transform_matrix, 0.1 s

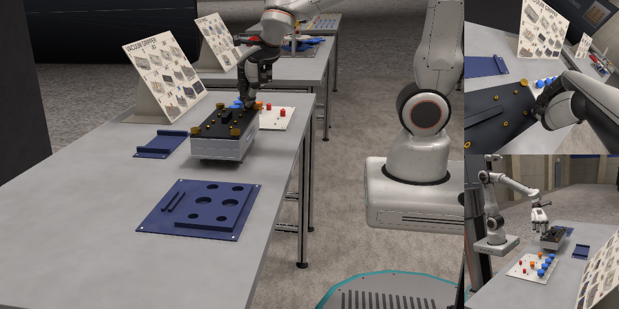R 519 -99 107, 1 -1 -100, 57 -82 1, 0, tips 36 64 172, 33 78 177, 10 84 178, -14 61 79, -31 59 72. Base. Camera 251 1203 468, 23 -90 -37, -97 -23 -4
matrix: 0.820 0.573 0.014 0.519 0.573 -0.820 -0.007 -0.099 0.007 0.014 -1.000 0.107; gripper: 0.000; thumb: 0.036 0.064 0.172; index: 0.033 0.078 0.177; middle: 0.010 0.084 0.178; ring: -0.014 0.061 0.079; little: -0.031 0.059 0.072
base: 0.000 0.000 0.000

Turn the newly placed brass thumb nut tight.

matrix: 0.823 0.568 0.000 0.514 0.568 -0.823 -0.006 -0.099 -0.004 0.005 -1.000 0.104; gripper: 0.001; thumb: 0.026 0.053 0.175; index: 0.033 0.083 0.177; middle: 0.009 0.084 0.176; ring: -0.014 0.058 0.088; little: -0.030 0.056 0.080
